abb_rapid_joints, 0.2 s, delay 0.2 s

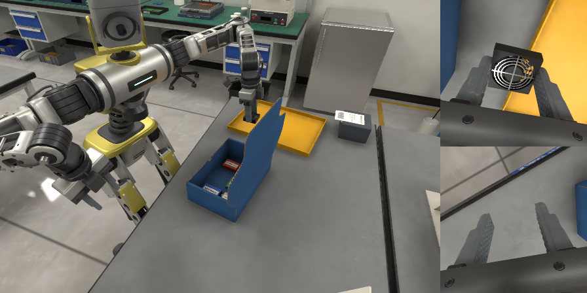R joints 115 95 -98 131 113 -95 39, 279 -312 188, 0 28 -96, 0 96 28, 50. L joints 116 70 -113 128 92 -84 66, 361 274 138, 11 3 -99, -16 99 1, 49. Torso joints 346. Base. Camera 752 -517 702, -43 64 -64, 83 56 1
T_ROB_R: MoveAbsJ [115.2,95.2,-98.1,130.5,112.7,-94.5,38.5], vmax, fine, tool0;
T_ROB_R: g_MoveTo 49.7;
T_ROB_L: MoveAbsJ [115.6,69.9,-113.0,127.9,91.5,-83.5,65.6], vmax, fine, tool0;
T_ROB_L: g_MoveTo 49.0;
Set_torso [346.0];
Set_base [0.0,0.0,0.0];

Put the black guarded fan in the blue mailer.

T_ROB_R: MoveAbsJ [115.3,95.2,-98.0,130.5,112.9,-94.7,38.6], vmax, fine, tool0;
T_ROB_L: MoveAbsJ [111.0,49.0,-109.2,123.9,93.5,-78.8,78.2], vmax, fine, tool0;
T_ROB_L: g_MoveTo 38.3;
Set_torso [345.2];
